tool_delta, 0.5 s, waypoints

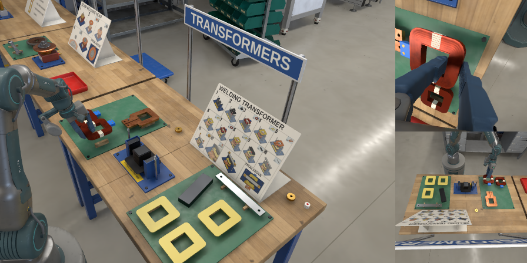R -446 864 1011, 20 97 15, -75 25 -61, 29. Base. Camera 929, 3 63 77, 100 -4 0

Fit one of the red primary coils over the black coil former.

R614442423502500500471 B500500500
